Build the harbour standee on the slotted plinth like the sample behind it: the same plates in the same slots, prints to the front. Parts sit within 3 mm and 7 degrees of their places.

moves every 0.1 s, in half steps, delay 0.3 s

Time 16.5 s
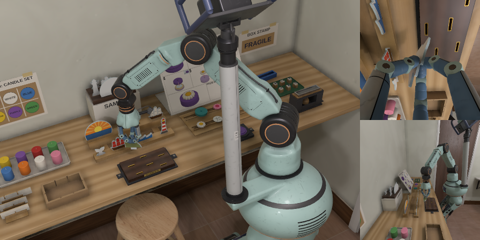C539 R439788573500600500496500400000t500491646i505505644m495505645e509675557

R501526473500462500500
R501520488500482500500
R501512497
hold
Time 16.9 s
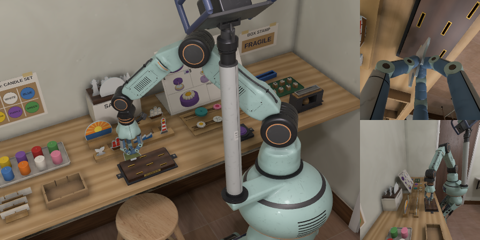C539 R439793562500600500540500408000t500491646i505505644m495505645e507675553

R500500500500500500500
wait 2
R496500500500498504500
R493502499501496506500
R494502496502496504500
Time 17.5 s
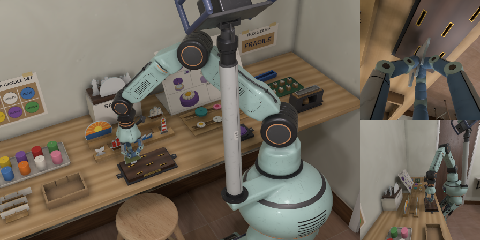C539 R439795562500600500545500410000t500491646i505505644m495505645e506677552

R496504495502496504500
R496508495
R497512495
R497514495
